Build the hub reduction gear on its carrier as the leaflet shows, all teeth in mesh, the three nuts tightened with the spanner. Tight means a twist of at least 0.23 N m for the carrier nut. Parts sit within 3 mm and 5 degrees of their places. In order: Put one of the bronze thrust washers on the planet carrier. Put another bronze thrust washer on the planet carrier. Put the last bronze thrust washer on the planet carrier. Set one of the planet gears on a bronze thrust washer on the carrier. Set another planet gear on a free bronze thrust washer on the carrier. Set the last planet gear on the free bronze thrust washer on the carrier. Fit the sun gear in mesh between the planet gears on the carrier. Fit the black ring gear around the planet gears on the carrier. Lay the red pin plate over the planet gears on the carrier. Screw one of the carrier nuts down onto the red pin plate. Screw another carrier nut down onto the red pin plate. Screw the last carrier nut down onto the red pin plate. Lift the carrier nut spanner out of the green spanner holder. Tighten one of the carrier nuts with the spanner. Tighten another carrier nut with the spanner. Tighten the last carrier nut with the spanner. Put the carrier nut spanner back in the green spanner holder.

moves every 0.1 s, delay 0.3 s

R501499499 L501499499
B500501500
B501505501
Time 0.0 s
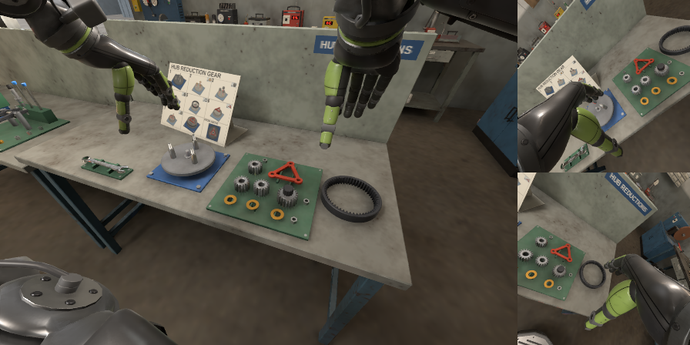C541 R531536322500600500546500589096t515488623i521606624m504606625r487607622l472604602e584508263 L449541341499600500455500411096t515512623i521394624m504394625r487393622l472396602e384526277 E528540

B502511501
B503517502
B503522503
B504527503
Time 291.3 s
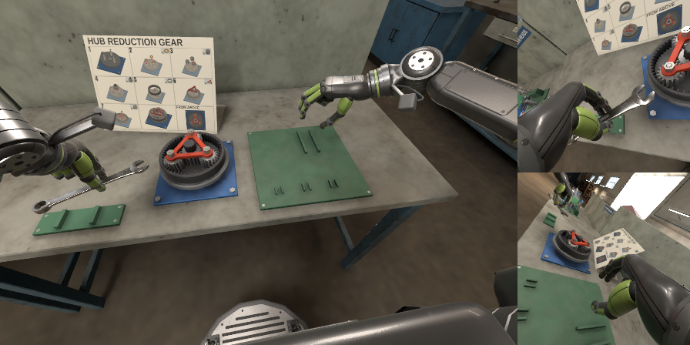C550 R536578359461591510412459524045t515517625i524577625m507577625r490540566l479539559e618547289 L417583312501600499563499423013t515468624i524440626m506439625r490457556l478458551e375563253 E491550

L538498504500479500500e537442542
L540497505500477501500e546451542
L543497504500476500500e552462539
L544497504501476500500e555465533
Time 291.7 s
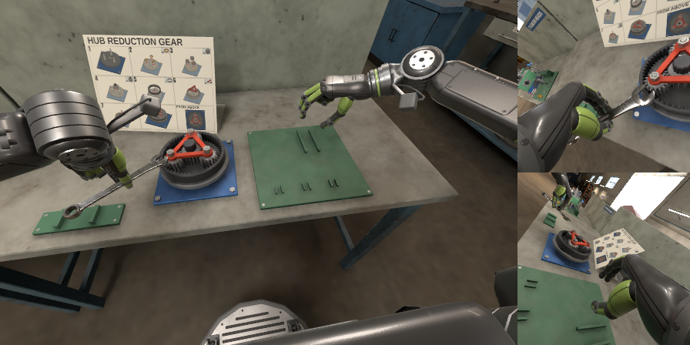C550 R536577359461591510412459524045t515517625i524577625m507577625r490540566l479539559e619547289 L431583314501600499580499440013t515468624i524440626m506439625r490457556l478458551e382544269 E491550

L543498504501476500500e557467526
L542498504500477500500e558469519
L538500503500479499500e553475512
L529505502501484499500e542484507
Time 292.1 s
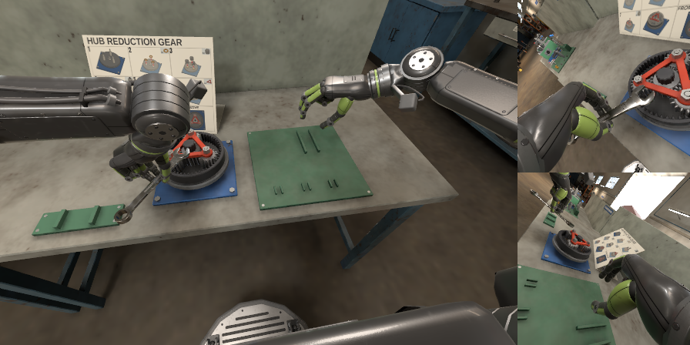C550 R536578359461591510412459524045t515517625i524577625m507577625r490540566l479539559e618547289 L447583316501600499594499467013t515468624i524440626m506439625r490457556l478458551e403525285 E491550

L518511501501490499500e529491504
L507515500e517497503
L501514500500499499500e507502503
L499508499
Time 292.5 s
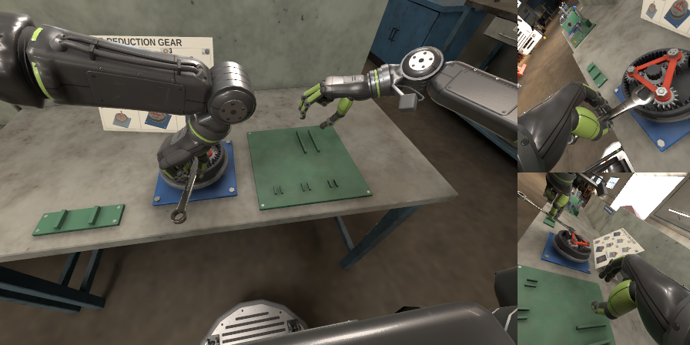C550 R536578359460591510412459524045t515517625i524577625m507577625r490540566l479539559e618547289 L464584318500600500600500499013t515468624i524440626m506439625r490457556l478458551e425514291 E491550

hold
hold
hold
Lt503486496i498509497
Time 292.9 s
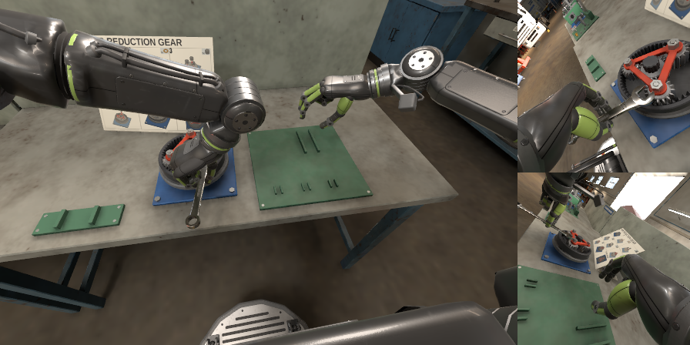C550 R536577359461591510412459524045t515517625i524577625m507577625r490540566l479539559e618547289 L468590319501600500600499506013t515468624i524440626m506439625r490457556l478458551e430514293 E491550

hold
L498499499
hold
hold
hold
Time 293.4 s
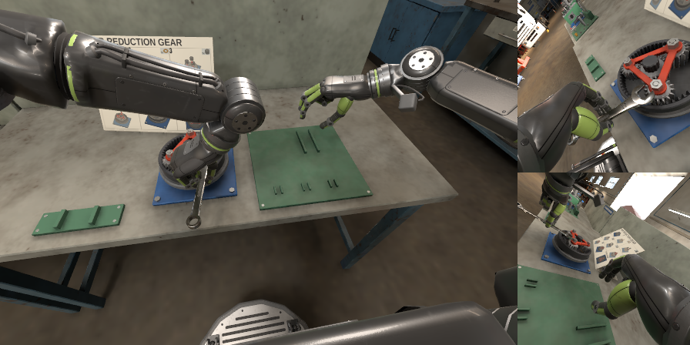C550 R536577359460591510412459524045t515517625i524577625m507577625r490540566l479539559e618547289 L468590319501600500600499505013t516468624i524440626m506439625r490457556l478458551e430514293 E491550

L501500500501501501500
L502501502
L501501503
L498500504
